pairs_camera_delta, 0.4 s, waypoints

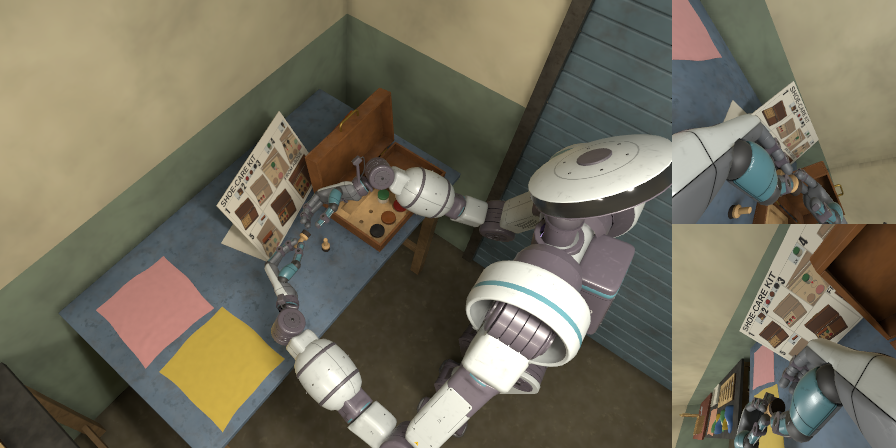R -70 -9 1620, -51 78 -36, -69 -11 72, 40, tips 21 28 153, 30 88 154, 6 89 154. L -118 66 1590, 51 -78 36, 80 28 -53, 2, tips 22 -46 153, 30 -67 154, 6 -70 154. Base. Camera 1608, 0 -52 -85

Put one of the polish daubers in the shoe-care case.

R: position x=-4 y=+10 z=-1 grip=-2 thumb thumb_x=+0 thumb_y=+2 thumb_z=+0 index index_x=+0 index_y=-1 index_z=+0 middle middle_x=+0 middle_y=-2 middle_z=+0 | L: position x=+0 y=-1 z=+0 grip=-2 thumb thumb_x=+1 thumb_y=-8 thumb_z=-2 index index_x=+0 index_y=+5 index_z=-2 middle middle_x=+0 middle_y=+4 middle_z=-2 | base forward=+0 left=+0 turn_left=+0.0
